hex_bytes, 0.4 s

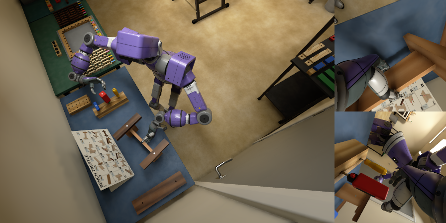R -552 1087 596, 53 3 -85, 85 -4 53, 60, tips 15 9 124, 21 84 125, 4 84 125, -13 85 121. L -239 1212 245, -70 1 -71, 0 -100 -1, 63, tips 16 -8 124, 20 -86 126, 4 -87 126, -13 -86 122. Base. Camera 2111, -6 93 36, 100 6 0

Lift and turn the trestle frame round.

800800800800800800618800800800800800800800800800800800800793A847C085C8835837EF8008008007FC8097F480381D7FA800800800800800800
